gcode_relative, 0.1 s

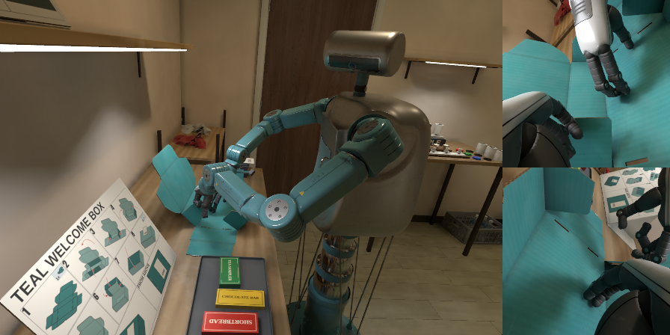R 489 -81 16, 15 -4 -99, 34 94 2, 84, tips 14 -4 124, 20 94 125, 5 95 125. L 532 70 63, 15 9 -98, -49 87 0, 29, tips 16 -17 107, 16 -77 108, 6 -44 74. Base. Camera 325 945 611, 4 -93 -38, -99 -7 7

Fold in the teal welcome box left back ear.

T1 G91 G1 X0.0 Y0.0 Z0.0 A0.0 B0.0 C0.0 S80.7
T2 G91 G1 X-8.6 Y12.2 Z6.3 A-0.6 B0.5 C-2.0 S29.2
